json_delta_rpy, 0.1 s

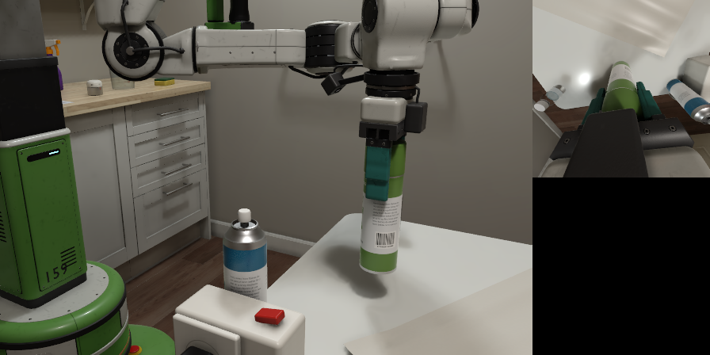R 854 -89 179, 0 0 -100, 0 -100 0, 53. Camera 1019 -712 388, -47 83 -30, 87 49 0

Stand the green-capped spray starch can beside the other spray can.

{"arm": {"position": {"x": -6.3, "y": -23.7, "z": -2.1}, "grip": 0.47}}
